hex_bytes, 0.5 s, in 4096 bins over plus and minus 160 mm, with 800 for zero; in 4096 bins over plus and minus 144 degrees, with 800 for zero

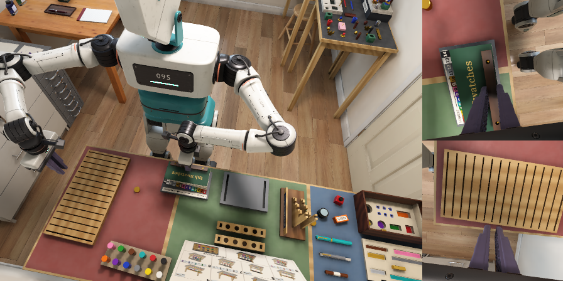R -510 875 397, 0 100 0, -21 0 -98, 10. L -41 954 461, 0 100 0, 17 0 99, 17. Base. Camera 1032, 5 85 53, 100 -5 0

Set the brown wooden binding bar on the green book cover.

800800800800800800EB78007FD8128007FE7F9AE7800800800
